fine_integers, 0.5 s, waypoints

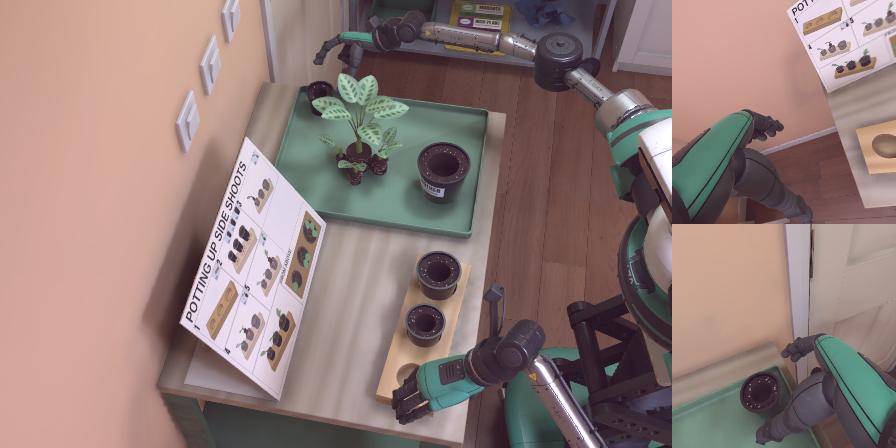R 630 -659 102, 56 37 -74, 55 -84 0, 95, tips 15 -9 124, 24 99 125, 6 103 125, -10 40 66, -21 39 60. L 511 229 265, 0 0 -100, -100 0 0, 96, tips 15 12 123, 21 -106 124, 4 -106 125, -13 -107 122, -28 -104 102. Base. Camera 662 782 1561, -1 -57 -82, -100 6 -3
62960,-65929,10179,-26379,-7882,-10073,9504,1542,-900,12389,2387,9915,12510,585,10292,12500,-1004,4025,6615,-2104,3886,5972,51077,22873,26539,22217,-22203,-8,9600,1508,1201,12308,2108,-10566,12423,400,-10620,12530,-1252,-10691,12154,-2812,-10437,10222,0,0,0

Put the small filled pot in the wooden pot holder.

65448,-64271,6916,-26379,-7873,-10073,8442,1538,-274,12537,2390,9465,12567,582,9698,12581,-1017,4005,6554,-2107,3987,5960,51077,22868,26538,22218,-22204,-5,9600,1508,1202,12308,2107,-10566,12423,400,-10620,12530,-1252,-10691,12154,-2812,-10437,10222,0,-2,0
